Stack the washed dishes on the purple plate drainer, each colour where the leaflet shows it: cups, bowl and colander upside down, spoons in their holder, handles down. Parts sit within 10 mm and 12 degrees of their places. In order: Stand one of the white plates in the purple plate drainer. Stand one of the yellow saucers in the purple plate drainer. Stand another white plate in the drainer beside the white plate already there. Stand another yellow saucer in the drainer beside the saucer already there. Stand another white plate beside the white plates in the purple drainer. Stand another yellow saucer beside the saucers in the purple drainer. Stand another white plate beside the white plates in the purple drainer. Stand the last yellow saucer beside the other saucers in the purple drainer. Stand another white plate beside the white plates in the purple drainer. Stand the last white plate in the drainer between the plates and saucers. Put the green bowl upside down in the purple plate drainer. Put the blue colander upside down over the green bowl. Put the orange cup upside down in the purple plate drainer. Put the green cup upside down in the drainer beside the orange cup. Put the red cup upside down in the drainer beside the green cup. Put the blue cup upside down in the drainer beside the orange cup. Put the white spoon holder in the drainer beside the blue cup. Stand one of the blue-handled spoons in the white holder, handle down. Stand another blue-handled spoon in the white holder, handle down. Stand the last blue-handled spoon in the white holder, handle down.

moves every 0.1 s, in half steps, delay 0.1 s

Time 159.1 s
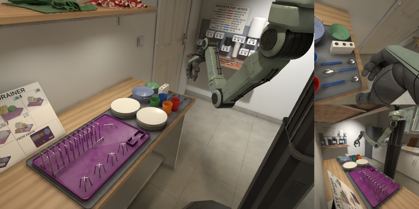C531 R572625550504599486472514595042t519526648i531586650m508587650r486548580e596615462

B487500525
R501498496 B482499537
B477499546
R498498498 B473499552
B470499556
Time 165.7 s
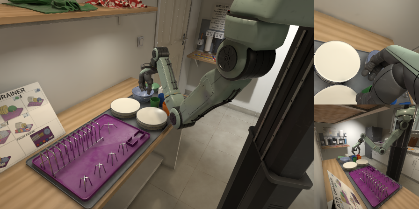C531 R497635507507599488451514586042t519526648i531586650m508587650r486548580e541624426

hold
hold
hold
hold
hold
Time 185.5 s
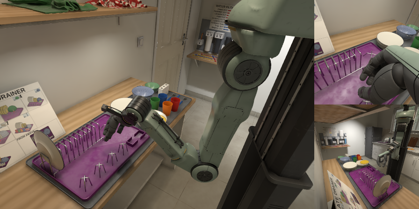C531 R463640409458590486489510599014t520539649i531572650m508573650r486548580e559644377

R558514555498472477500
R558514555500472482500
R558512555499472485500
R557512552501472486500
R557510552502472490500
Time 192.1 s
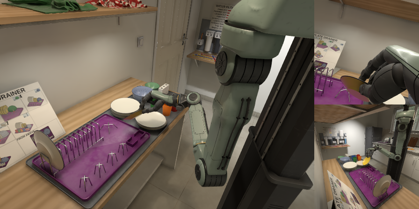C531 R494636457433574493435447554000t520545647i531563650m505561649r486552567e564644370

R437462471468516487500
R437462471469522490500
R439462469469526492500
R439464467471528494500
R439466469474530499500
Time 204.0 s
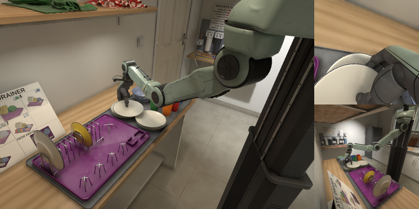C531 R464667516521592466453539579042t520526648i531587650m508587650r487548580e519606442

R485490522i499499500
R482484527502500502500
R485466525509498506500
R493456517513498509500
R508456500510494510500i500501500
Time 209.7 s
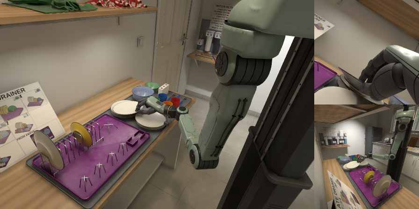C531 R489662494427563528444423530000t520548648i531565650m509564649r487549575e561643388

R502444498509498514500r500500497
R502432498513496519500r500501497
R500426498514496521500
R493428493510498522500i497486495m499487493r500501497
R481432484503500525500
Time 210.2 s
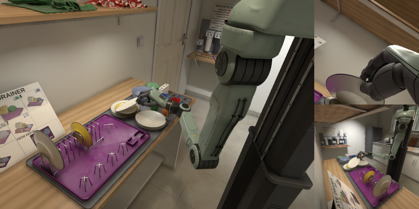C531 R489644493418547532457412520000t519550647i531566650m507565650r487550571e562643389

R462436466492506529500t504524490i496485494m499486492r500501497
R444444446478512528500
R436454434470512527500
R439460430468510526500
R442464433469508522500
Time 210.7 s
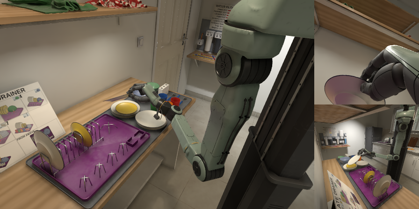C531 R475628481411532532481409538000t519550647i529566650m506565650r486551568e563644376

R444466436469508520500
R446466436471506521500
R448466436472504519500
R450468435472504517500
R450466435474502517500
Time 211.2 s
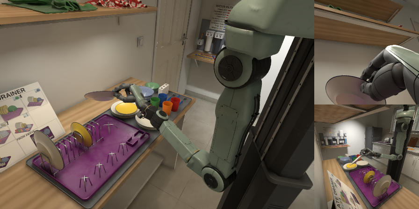C531 R459619463408524530500423563000t519550647i529566650m506564650r486551568e571643367

R452466433474500517500
R454466434474500517500
R455468432474500517500
R457470430472500517500
R457472428470500516500t504523490i498484493m501486492r500501499
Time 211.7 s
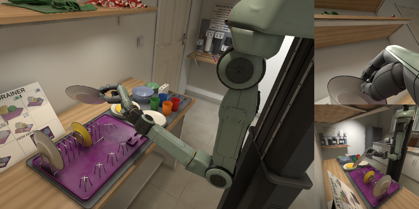C531 R445610443405516526513443581000t519550647i529566650m506564650r486551568e573643371

R458474426469502514500
R458480424467504510500
R461484423468504508500
R463488423466506505500
R463494421464510499500
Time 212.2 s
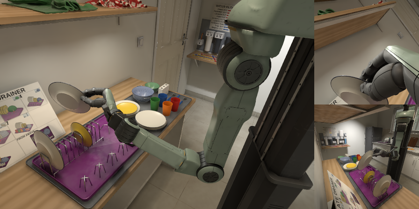C531 R434604422404513526522473594000t519549648i530565650m510564649r486552567e563644376

R466498418465512493500
R472504417466512485500
R476508418467514481500
R482508429473512480500
R488506447479508482500
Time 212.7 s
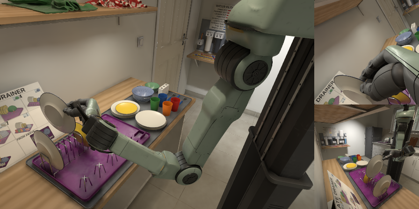C531 R427606399411532531534502594000t519549648i530565650m509563649r486552567e540641370

R496502471488506487500
R500500492495502495500
hold
hold
R500498502
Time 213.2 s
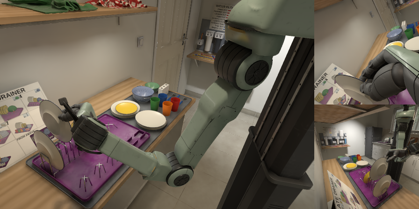C531 R426608393415542531537507593000t519549648i530565650m509563649r486552567e530638366

hold
R498500500
R495502493
R491504486
R484508476
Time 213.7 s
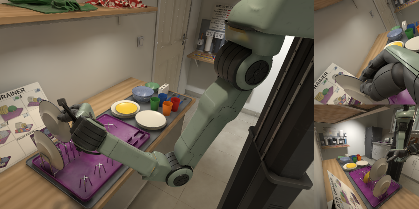C531 R425608392415542531537507593000t519549648i530565650m509563649r486552567e530638366

R479514471500498500500
R482516476
R491516484
R497518493
R500522500
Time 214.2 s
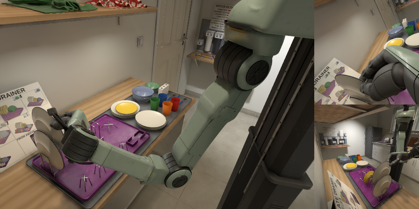C531 R421612387414542531537507593000t519549648i530565650m509563649r486552567e528637364

R502528502
R502534502
R503540505
R505546505t504524490
R505550505
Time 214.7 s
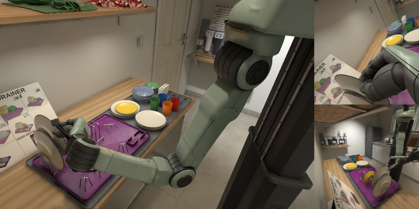C531 R421622387414542530536507593000t519549648i530565650m509563649r486552567e533638365

R504552503
R502548500
R502540500
R502524500
R502512500
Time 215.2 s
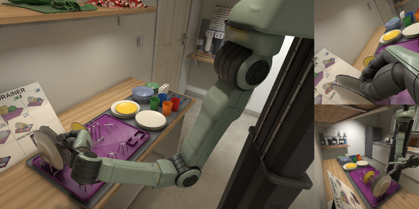C531 R422635388414542530536507593000t520549648i530565650m509563649r486552567e538640367

hold
hold
Rt504523491i497486494
R500500500t502511496i499493497m498494497
Rt500500499i500501500m500499500
Rt500499500m500501500
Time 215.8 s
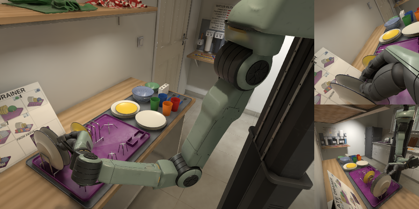C531 R422636388414542530536507593000t520548648i530565650m509563649r486552567e539640368

Ri500501500m501501500
Ri500501500m500501500
Rt500500499i500502500m500502500
Rt500495500i500505500m500506500r500499501
Rt500492500i500505500m500509500r500498506
Ri500504500m499506500
Rt500497500i500502500r500499506
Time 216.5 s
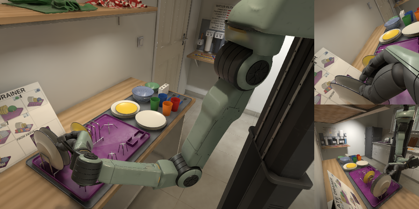C531 R422636388414542530536507593009t520542648i530570650m510570649r487550569e539640368

R502498500t500498501m499500501r500499507
Rt500497501r500499506
R507494497
R514486493r500500502
R525474489
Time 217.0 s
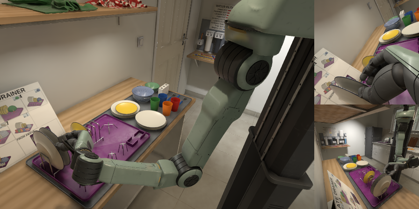C531 R423635388414542530536507593015t520539648i530572650m508573650r487549579e539641368

R533462486502500500500t500501500
R536462503512500502500
R531466529527500508500
R523478566547498510500t500501500
R515488597564496509500
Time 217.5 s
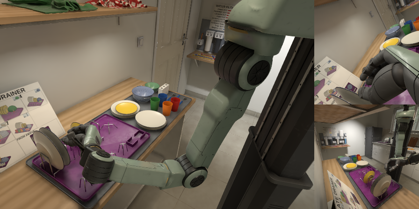C531 R431626389413537534536498593015t520539649i530572650m508573650r487549579e545642369

R510496604569494504500
R508500593564494497500
R509502586558494493500
R508504581553492490500
R506510579546494485500
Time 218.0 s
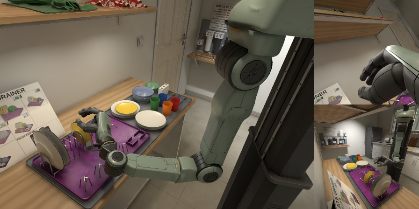C531 R434623415411514543530446579014t520539649i530572650m508573650r487549579e562644376

R506512579541494480500
R506512581535494479500
R505518587524494474500
R504522593516494473500
R507524597508492473500
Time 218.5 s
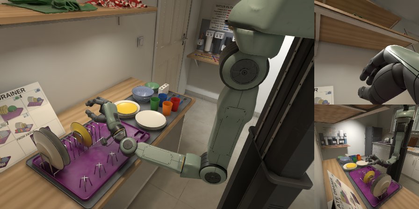C531 R435626437411517542511417555014t520539649i530572650m508573650r487549580e567644375

R508526602495490473500
R510524604487490475500
R511522598484488476500
R512526594480486476500
R512528594478486475500
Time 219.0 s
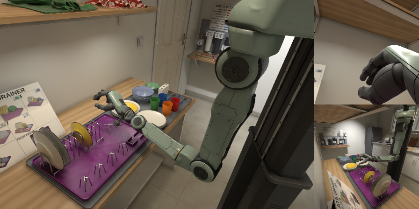C531 R437633464413539530484420558014t520539649i530572650m508573650r487549580e560644378

R514526593479488471500
R515520589480488467500
R515520585480488465500
R518518583479490461500
R521518586481494453500
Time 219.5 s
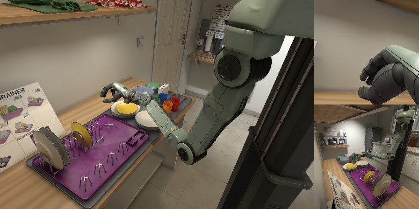C531 R441641487425566508456441568014t520539649i530572650m508573650r487549580e548641397

R525518587482498447500
R530516582483506443500
R531512578483512442500
R532508574483518442500
R535504570485524442500
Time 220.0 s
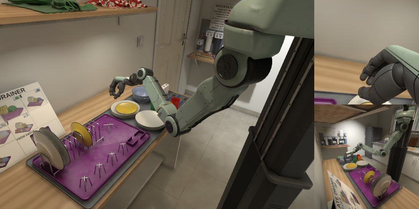C531 R450647510465593493438483577014t520539649i530572650m508573650r487549580e535627424

R534500562487526444500
R526494544493522456500
R515492526498516469500
R508496512499508484500
hold
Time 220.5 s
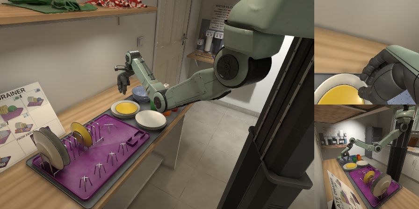C531 R461647524506599484456517588014t520539649i530572650m508573650r487549580e521609440

R498500498
hold
hold
hold
hold
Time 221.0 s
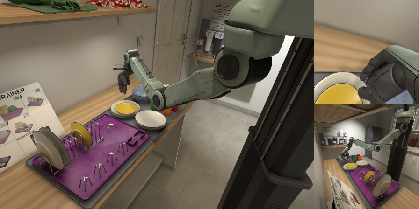C531 R461647525508598484457518589014t520539649i530572650m508573650r487549580e520608440

R498500498
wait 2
R500500500
hold
R500504500t500497500i500504500m500504500
R500514500498502500500t500493500i500507500m500507500
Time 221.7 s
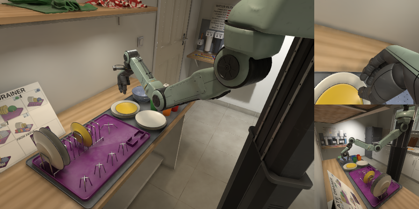C531 R461647525508598484457518588014t520539649i530572650m508573650r487549580e520609440

R502530500495504497500t500490500i500510500m500510500
R502546500493506496500t500489500i500511500m500511500
R502556500493506496500
R502556498493506496500
R502548498493506496500
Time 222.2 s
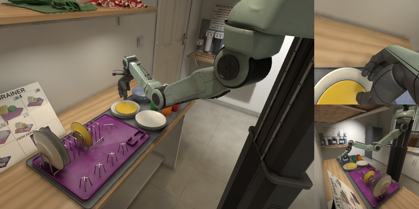C531 R461659524510597478461524589041t520527649i530586650m508586650r487549580e519607441

R503540496
R504526493498500500500
R504516489496500499500
R507508483495500497500
R509504477493500496500
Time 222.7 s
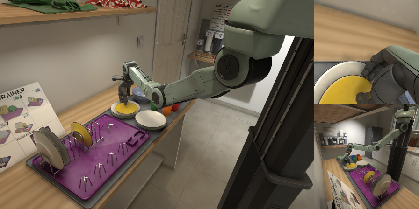C531 R463667522511595472464530588042t519526649i530587650m508587650r487549580e519606442

R509500477491500496500
R509500477491500496500
R507498483495500497500
R504498491496500497500
R500492500498500500500
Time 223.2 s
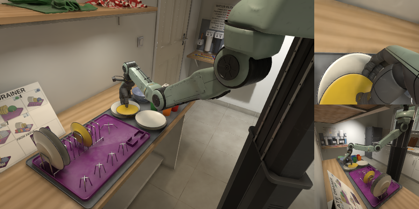C531 R465667516514593466465537586042t519526649i531587650m508587650r487549580e520608440

R496482507502500500500
R496468509506500501500
R497456504507500504500
R502458490513502505500
R506468473518504504500
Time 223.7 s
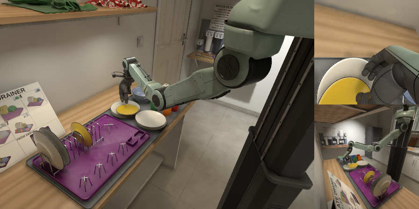C531 R464659518512595471465532588042t519526649i530587650m508587650r487549580e520608440

R511480457520506502500
R514486450522506504500
R518494442521506506500
R521496439521506506500
R521498437522508504500
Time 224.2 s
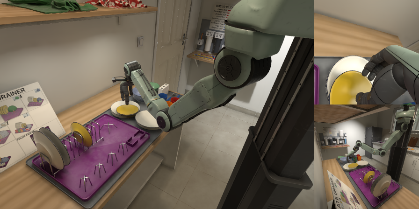C531 R467654506506599491469510594042t519526649i530587650m508587650r487549580e526624423

R525494429523508507500
R528490420527506509500
R531488418526504511500
R528490434520504510500
R519492455515502507500
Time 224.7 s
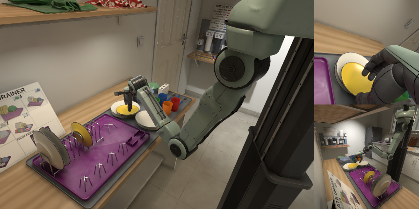C531 R474651486497599515475484595042t520526649i530587650m508587650r487549580e541639399

R508498479
hold
hold
hold
hold
